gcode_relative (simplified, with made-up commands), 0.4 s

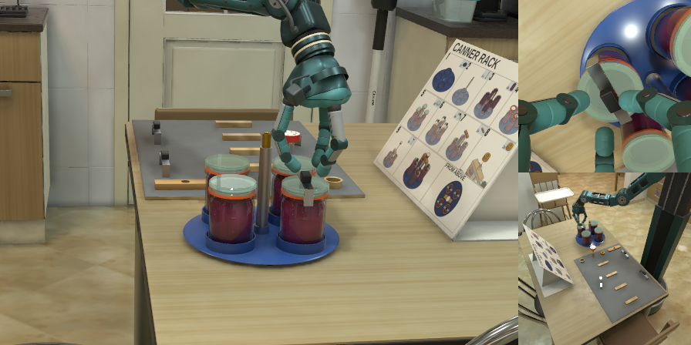R 363 -480 141, 0 0 -100, -27 96 0, 33, tips 0 -24 152, 21 12 153, -22 13 152. Base. Camera -175 -1592 509, 36 88 -30, 93 -36 5

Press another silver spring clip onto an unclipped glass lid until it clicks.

G91 G1 X15.7 Y42.9 Z25.7 A-0.1 B-0.1 C4.0 S35.3
